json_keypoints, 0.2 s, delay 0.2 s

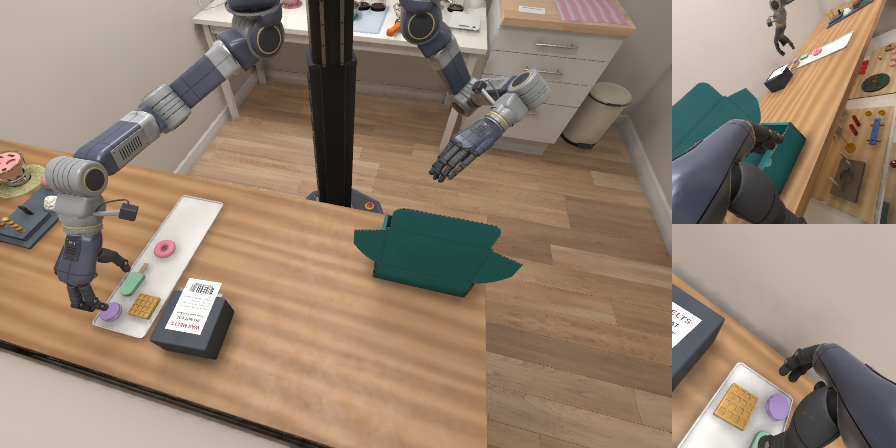R 589 -583 105, 0 0 -100, 92 -40 0, 71, tips 14 4 125, 24 90 126, 6 90 126, -10 40 66, -22 39 60. L 418 221 135, 10 -26 -96, -35 89 -27, 96, tips 15 12 123, 21 -106 124, 4 -106 125, -13 -107 122, -28 -104 102. Base. Camera 955 -162 712, -58 9 -81, 17 98 -1
{"right": {"points": [588.9, -583.2, 224.9, 546.7, -564.8, 105.1, 630.5, -601.5, 104.8], "thumb": [14.5, 3.5, 124.7], "index": [23.8, 89.8, 125.7], "middle": [6.4, 90.2, 125.6], "ring": [-9.6, 39.9, 65.8], "little": [-21.5, 38.8, 59.9]}, "left": {"points": [405.6, 251.2, 250.4, 397.2, 272.4, 119.1, 438.3, 168.7, 151.0], "thumb": [15.0, 12.0, 123.1], "index": [21.1, -105.7, 124.2], "middle": [4.0, -106.2, 125.3], "ring": [-12.5, -106.9, 121.5], "little": [-28.1, -104.4, 102.2]}, "base": [0.0, 0.0, 0.000]}

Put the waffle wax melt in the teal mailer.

{"right": {"points": [596.9, -569.7, 179.1, 562.3, -554.4, 59.2, 630.8, -584.4, 59.0], "thumb": [15.5, 12.1, 124.7], "index": [23.3, 86.3, 125.7], "middle": [6.4, 85.6, 125.1], "ring": [-9.6, 40.4, 64.8], "little": [-21.0, 39.3, 58.4]}, "left": {"points": [406.0, 249.7, 250.7, 397.5, 271.2, 119.4, 438.5, 167.4, 151.0]}, "base": [0.0, -0.1, 0.000]}
